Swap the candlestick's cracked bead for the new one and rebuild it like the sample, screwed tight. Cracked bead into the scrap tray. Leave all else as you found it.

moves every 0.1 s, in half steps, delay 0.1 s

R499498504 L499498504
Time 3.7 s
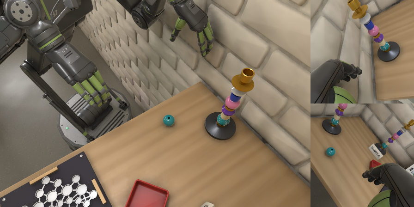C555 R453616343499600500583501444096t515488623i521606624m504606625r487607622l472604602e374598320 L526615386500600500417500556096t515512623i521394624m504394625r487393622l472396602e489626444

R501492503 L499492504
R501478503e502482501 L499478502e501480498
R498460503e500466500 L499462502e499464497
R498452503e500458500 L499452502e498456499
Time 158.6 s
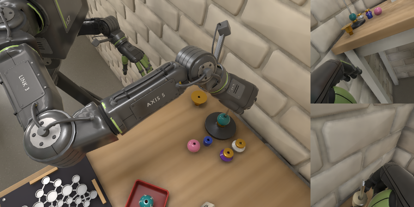C555 R554620339523587544588500453012t515528624i515565625m507545563r490542556l478542551e454590293 L479672405513595470418527551096t515512623i521394624m504394625r487393622l472396602e394657473

R496592502
R498578503
R498552503
R496526502t501505499i501495499
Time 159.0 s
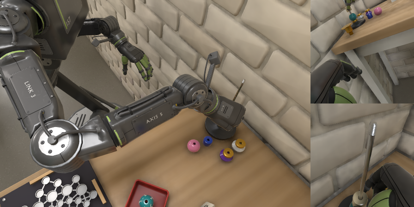C555 R554639338523586545588501453012t515528624i515566625m507545563r490542556l478542551e453599293 L479672405513594470418527550096t515512623i521394624m504394625r487393622l472396602e394658473

R497508501498500499500t500499500i500499500
Rt500498500i500502500
Rt500496500i500504500
Rt499494500i500506500m500499503r500499502l500499501
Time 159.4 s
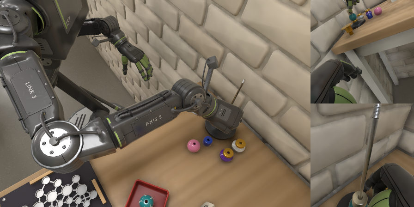C555 R554641338524587544588500453015t516526624i515567625m507545563r490542556l478542551e452601294 L479672405513594470418527550096t515512623i521394624m504394625r487393622l472396602e394658473

Rm500499506r500497503l501497503
Rm500500506r500499506l500499504
Rm500500506r500499504l500499503
R495492497m500500505r500500503l501499505
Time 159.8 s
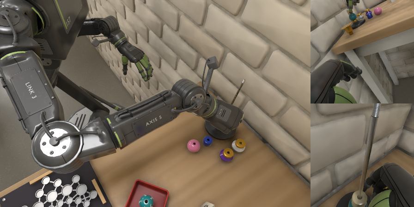C555 R554642338524587544588500453023t515521624i515573625m507544569r490540561l478540554e452601294 L479672405513594470418527551096t515512623i521394624m504394625r487393622l472396602e394658473

R488484485m500500504r500500502l501499504
R481474463t500491500i500509500r500500502l501500504
R475470440r500500502e460476473
R479482421r500500502l500500501e459480475
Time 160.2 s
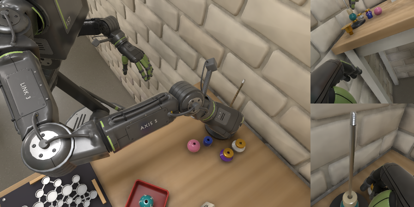C555 R551638332524587544588500453030t515516624i515578625m507544573r490540564l479539559e449599291 L479672405513594470418527550096t515512623i521394624m504394625r487393622l472396602e394658473

R490506411r500500502e466490482
R498528410
R502540415
R501540431
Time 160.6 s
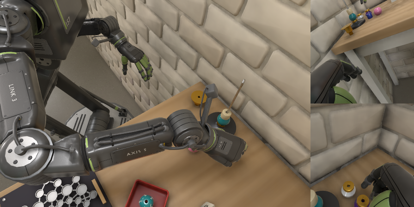C555 R550641313524587544588500453036t515512624i515582625m507544574r490540566l479539560e442596287 L479672405513594470418527550096t515512623i521394624m504394625r487393622l472396602e394658473

R500534454500500500500
R498520477
R499506494
hold
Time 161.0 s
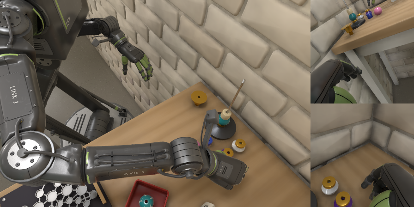C555 R550648303524586544588500453036t515512624i515582625m507544574r490540566l479539560e441599287 L479672405513594470418527550096t515512623i521394624m504394625r487393622l472396602e394658473

hold
hold
R503506509
R508518520t500504500i500496500
R515530532t500505500r500500499
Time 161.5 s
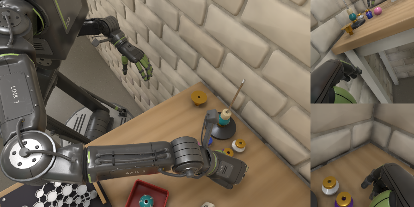C555 R551649305524586544588500453036t515512624i515582625m507544574r490540566l479539560e442599288 L479672405513594470418527551096t515512623i521394624m504394625r487393622l472396602e394658473

R518536534499500502500t500503500r500500501
R514534529t501504500i501496500r500500499
R508524520t500501500i500499500r500500501
R502510511
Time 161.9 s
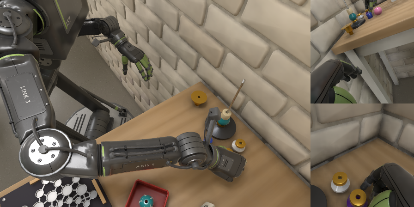C555 R554657311523587544588500453029t515517624i515577625m507544574r490540566l479539560e446603291 L479672405513594470418527550096t515512623i521394624m504394625r487393622l472396602e394658473

Rt500499500
Ri500501500
Rt500506500i500495500
Rt500510500
Rt500505500i500495500
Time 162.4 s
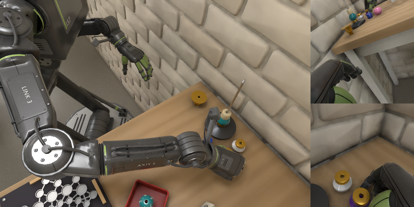C555 R554658311523587544588500453028t515517624i515576625m507544574r490540566l479539560e447604291 L479672405513594470418527550096t515512623i521394624m504394625r487393622l472396602e394658473

Rt500499500i500499500
Rt500503499i500494499r500500499l500500499
Rt501507499i501492499m500500497r500500497l501500497
R499494502
R499482502t500508499i501493499m500500497r500500497l501500497
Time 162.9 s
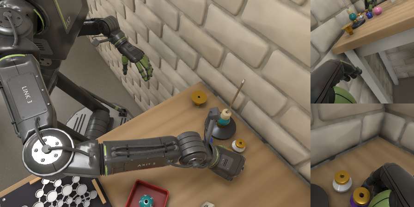C555 R554658311523587544588500453022t515521624i515572625m507544573r490540565l479539558e447604291 L479672405513594470418527550096t515512623i521394624m504394625r487393622l472396602e394658473

R499462502m500500497r500500497
R499434502m500500497r500500497l500500498
R497412505t501507499m500500497r500500497l500500498e495464489
R498398511e497460491
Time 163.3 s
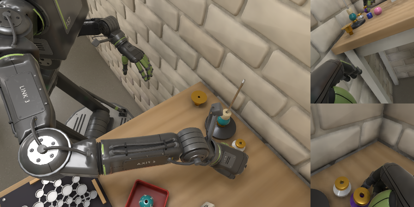C555 R555650311523587544588500453021t515522624i515572625m507544569r490540561l479539555e446601290 L479672405513594470418527550096t515512623i521394624m504394625r487393622l472396602e394658473

R497396515m500500497r500501498l500501498e502462494
R495398521500500500500
R494396523
R495396526r499501499l500501499
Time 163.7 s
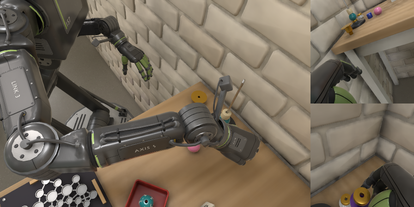C555 R554631313523587544588500453021t515522625i515572625m507544566r491540559l479540553e446593289 L479672405513594470418527551096t515512623i521394624m504394625r487393622l472396602e394658473

R495396526
R495398526
R494402530r500501499
R491416542e516466508 Le502500497
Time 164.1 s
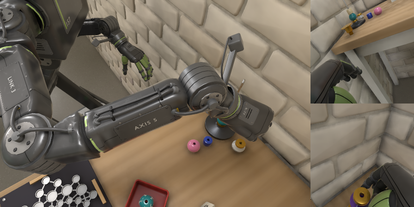C555 R553609318523587544588500453021t515522625i515572625m507544565r490541558l478541552e449586290 L479672405513594470418527550096t515512623i521394624m504394625r487393622l472396602e394658473

R488438557
R488466554
R490486544
R493496524
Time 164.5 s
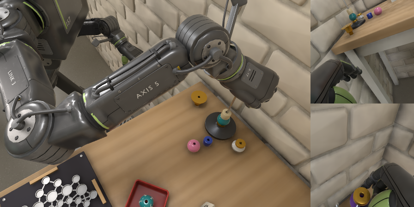C555 R551594329523587544588500453021t515522625i515572625m507544565r490542557l478541552e452581292 L479672405513594470418527550096t515512623i521394624m504394625r487393622l472396602e394658473

hold
hold
R508498517
R517498533
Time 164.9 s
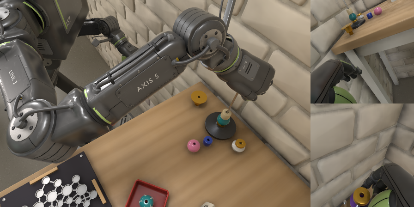C555 R550594332523587544588500453021t515522625i515572625m507544565r490542557l478541552e453581292 L479672405513594470418527551096t515512623i521394624m504394625r487393622l472396602e394658473

R518502538
R514504533
R507506519
R500506507
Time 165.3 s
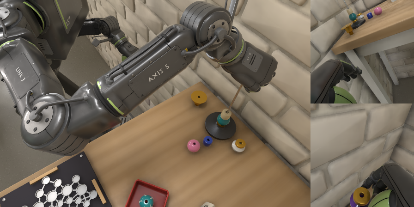C555 R554594338523587544588500453021t515522625i515572625m507544565r490542557l478541552e458581295 L479672405513594470418527550096t515512623i521394624m504394625r487393622l472396602e394658473

R496508502
R496508502
R498508503
R499508504
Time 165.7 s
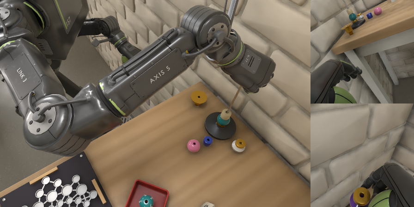C555 R554597339523587544588500453021t515522625i515572625m507544565r490542557l478541552e458582295 L479672405513594470418527551096t515512623i521394624m504394625r487393622l472396602e394658473

R499504502
hold
hold
hold
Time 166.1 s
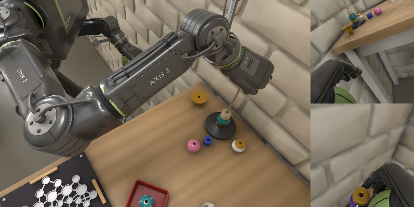C555 R554598339523587544588500453021t515522625i515572625m507544565r490542557l478541552e458582295 L479672405513594470418527550096t515512623i521394624m504394625r487393622l472396602e394658473

R498506503
R498514503
R499516502
R499514502
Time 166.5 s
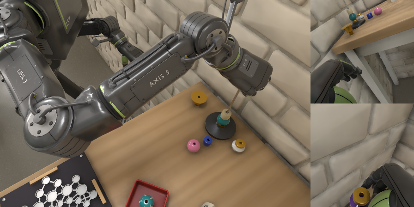C555 R554600339523587544588500453021t515522625i515572625m507544565r490542557l478541552e457583295 L479672405513594470418527550096t515512623i521394624m504394625r487393622l472396602e394658473

R498516503
R498516503e494502494
R499514502
R499514502
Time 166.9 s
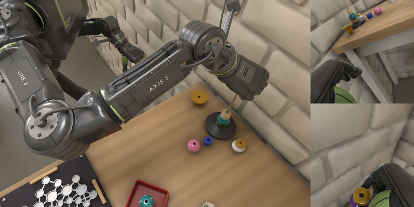C555 R554604339523587544588501453021t515522625i515572625m507544565r490542557l478541552e457585294 L479672405513594470418527550096t515512623i521394624m504394625r487393622l472396602e394658473

R498530503
R498544503
R499566502
R499584502
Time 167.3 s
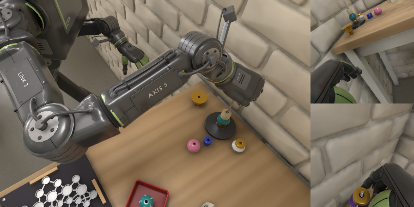C555 R554609339523587544588500453021t515522625i515572625m507544565r490542557l478541552e456587294 L479672405513594470418527550096t515512623i521394624m504394625r487393622l472396602e394658473

R498590503
R498584503e489530498
R498560503e496516499
R499536502t501506499i501495499
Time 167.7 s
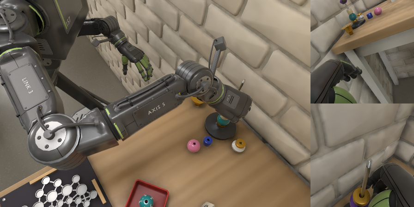C555 R554630339523587544588501453021t515522625i515572625m507544565r490542557l478541552e454595293 L479672405513594470418527550096t515512623i521394624m504394625r487393622l472396602e394658473

R497514501t500502500i500498500
R498502503t500499500i500501500
R498500503t500497500i500503500
Rt500495500i500505500
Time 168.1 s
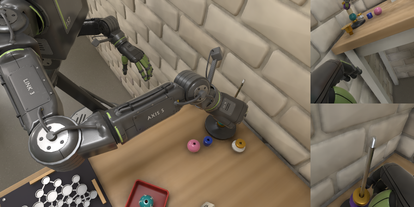C555 R554635339523587544588500453023t515521625i515573626m507544565r490542557l478541552e454596293 L479672405513594470418527550096t515512623i521394624m504394625r487393622l472396602e394658473

Rt500493500i500507500m500499504r500499504l500499503
Rt500495500i500504500m500500506
Rm500500506
R497494498m499500505r500500502l501498503
